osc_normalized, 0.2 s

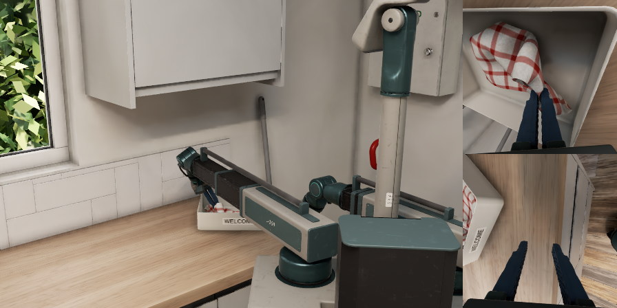R 479 200 966, 40 35 -85, -65 -54 -53, 40. L 721 485 960, 33 -37 -87, -16 89 -44, 4. Camera -1239 206 1742, 95 11 -28, 11 -99 0

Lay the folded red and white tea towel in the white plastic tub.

[0.000, 0.000, 0.000, 0.000, 0.000, 0.000, 0.00, -0.006, 0.030, -0.068, 0.214, 0.044, 0.018, 0.93]
